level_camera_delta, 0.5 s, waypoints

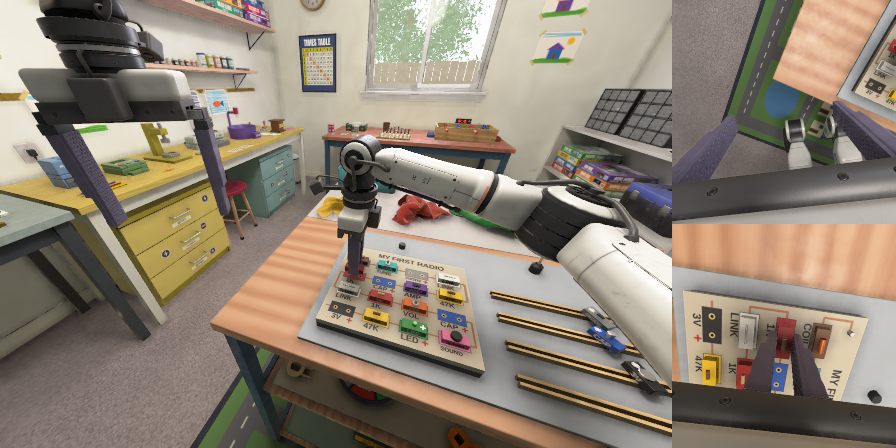R 45 365 399, 0 100 0, 32 0 95, 19. L -236 153 284, 0 100 0, 97 0 22, 128. Base. Camera 430, 0 53 85, 100 0 0

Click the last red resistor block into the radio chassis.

R501516500500500500481 B500500500
